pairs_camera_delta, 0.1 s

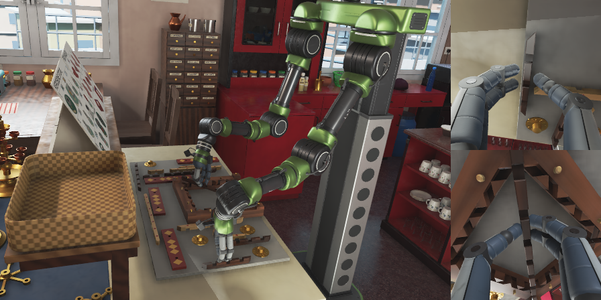R -96 133 1605, -3 89 46, 46 -40 79, 6, tips 0 -12 144, 12 11 146, -12 11 147. L -13 322 1207, -5 95 30, -32 -30 90, 19, tips 0 19 146, 12 -17 146, -12 -17 146. Base. Camera 808, 8 -92 -37

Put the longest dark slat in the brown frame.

R: position x=-2 y=+9 z=+5 rotation rx=-0.4 ry=+0.8 rz=+0.2 grip=-6 thumb thumb_x=+0 thumb_y=+16 thumb_z=-7 index index_x=+0 index_y=-13 index_z=-6 middle middle_x=+0 middle_y=-16 middle_z=-7 | L: position x=+0 y=+0 z=+0 grip=+1 thumb thumb_x=+0 thumb_y=+0 thumb_z=-1 index index_x=+0 index_y=+0 index_z=+0 middle middle_x=+0 middle_y=+0 middle_z=+0 | base forward=+0 left=+0 turn_left=+0.0
